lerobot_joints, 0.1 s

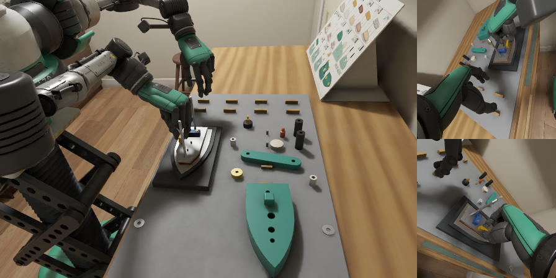R joints 102 20 -100 122 48 -98 98, 423 12 65, 10 -17 -98, 100 1 10, 0, tips 16 38 125, 16 57 126, 6 45 63, -10 43 56, -22 42 51. L joints 104 83 -96 129 91 -52 -1, 424 201 93, 0 0 -100, -68 73 0, 62, tips 15 -8 125, 24 -85 126, 6 -85 126, -10 -41 66, -22 -39 60. Torso joints 230. Base. Camera 615 -492 442, -19 78 -60, 98 18 -9
{"right_j1.pos": 101.9, "right_j2.pos": 20.1, "right_j3.pos": -99.7, "right_j4.pos": 121.7, "right_j5.pos": 48.5, "right_j6.pos": -98.2, "right_j7.pos": 98.4, "right_grip.pos": 0, "right_thumb_x.pos": 15.7, "right_thumb_y.pos": 38.2, "right_thumb_z.pos": 125.1, "right_index_x.pos": 15.8, "right_index_y.pos": 57.3, "right_index_z.pos": 125.9, "right_middle_x.pos": 6.4, "right_middle_y.pos": 45.0, "right_middle_z.pos": 63.2, "right_ring_x.pos": -10.2, "right_ring_y.pos": 42.9, "right_ring_z.pos": 56.2, "right_little_x.pos": -21.9, "right_little_y.pos": 41.7, "right_little_z.pos": 51.2, "left_j1.pos": 104.2, "left_j2.pos": 82.6, "left_j3.pos": -96.1, "left_j4.pos": 129.2, "left_j5.pos": 91.2, "left_j6.pos": -52.4, "left_j7.pos": -0.6, "left_grip.pos": 65, "left_thumb_x.pos": 14.7, "left_thumb_y.pos": -8.2, "left_thumb_z.pos": 124.7, "left_index_x.pos": 23.9, "left_index_y.pos": -85.4, "left_index_z.pos": 125.7, "left_middle_x.pos": 6.1, "left_middle_y.pos": -85.5, "left_middle_z.pos": 125.6, "left_ring_x.pos": -10.0, "left_ring_y.pos": -40.5, "left_ring_z.pos": 66.2, "left_little_x.pos": -21.5, "left_little_y.pos": -38.7, "left_little_z.pos": 59.7, "t1.pos": 229.7, "forward.pos": 0.0, "left.pos": 0.0, "turn_left.pos": 0.0}

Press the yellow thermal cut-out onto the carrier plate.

{"right_j1.pos": 101.7, "right_j2.pos": 20.1, "right_j3.pos": -99.9, "right_j4.pos": 121.6, "right_j5.pos": 48.2, "right_j6.pos": -98.1, "right_j7.pos": 98.6, "right_grip.pos": 0, "right_thumb_x.pos": 16.9, "right_thumb_y.pos": 49.1, "right_thumb_z.pos": 121.8, "right_index_x.pos": 17.2, "right_index_y.pos": 47.3, "right_index_z.pos": 122.7, "right_middle_x.pos": 6.4, "right_middle_y.pos": 44.9, "right_middle_z.pos": 63.0, "right_ring_x.pos": -10.4, "right_ring_y.pos": 43.1, "right_ring_z.pos": 56.1, "right_little_x.pos": -21.4, "right_little_y.pos": 41.3, "right_little_z.pos": 51.4, "left_j1.pos": 104.2, "left_j2.pos": 82.6, "left_j3.pos": -96.1, "left_j4.pos": 129.2, "left_j5.pos": 91.3, "left_j6.pos": -52.4, "left_j7.pos": -0.6, "left_grip.pos": 65, "left_thumb_x.pos": 14.6, "left_thumb_y.pos": -8.5, "left_thumb_z.pos": 124.8, "left_index_x.pos": 23.9, "left_index_y.pos": -85.2, "left_index_z.pos": 125.7, "left_middle_x.pos": 6.1, "left_middle_y.pos": -85.4, "left_middle_z.pos": 125.6, "left_ring_x.pos": -10.1, "left_ring_y.pos": -40.6, "left_ring_z.pos": 66.0, "left_little_x.pos": -21.0, "left_little_y.pos": -38.7, "left_little_z.pos": 59.2, "t1.pos": 229.7, "forward.pos": 0.1, "left.pos": -0.1, "turn_left.pos": 0.0}
